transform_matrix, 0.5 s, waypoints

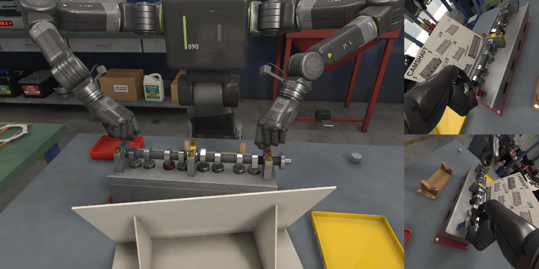R 422 -188 163, 0 0 -100, 14 99 0, 2, tips 18 34 106, 18 57 108, 7 45 63, -10 42 56, -22 42 51. L 418 205 164, 0 0 -100, -79 62 1, 2, tips 17 -34 106, 18 -57 108, 6 -45 62, -10 -43 56, -22 -42 51. Base. Camera 1079 128 582, -86 -13 -50, -13 99 -2
right matrix: -0.990 0.144 -0.005 0.422 0.144 0.990 0.000 -0.188 0.005 0.000 -1.000 0.163; gripper: 0.002; thumb: 0.018 0.034 0.106; index: 0.018 0.057 0.108; middle: 0.007 0.045 0.063; ring: -0.010 0.042 0.056; little: -0.022 0.042 0.051
left matrix: -0.618 -0.786 -0.005 0.418 -0.786 0.618 0.004 0.205 0.000 0.006 -1.000 0.164; gripper: 0.002; thumb: 0.017 -0.034 0.106; index: 0.018 -0.057 0.108; middle: 0.006 -0.045 0.062; ring: -0.010 -0.043 0.056; little: -0.022 -0.042 0.051
base: 0.000 0.000 0.000

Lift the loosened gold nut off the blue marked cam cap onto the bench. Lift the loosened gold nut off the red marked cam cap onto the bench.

right matrix: -0.744 -0.669 0.000 0.421 -0.669 0.744 0.002 -0.185 -0.002 0.001 -1.000 0.163; gripper: 0.000; thumb: 0.019 0.044 0.101; index: 0.020 0.047 0.102; ring: -0.011 0.042 0.056; little: -0.021 0.041 0.051
left matrix: 0.212 -0.977 -0.007 0.417 -0.977 -0.212 0.000 0.207 -0.002 0.007 -1.000 0.164; gripper: 0.000; thumb: 0.018 -0.044 0.101; index: 0.020 -0.046 0.101; middle: 0.006 -0.045 0.063; little: -0.021 -0.042 0.051
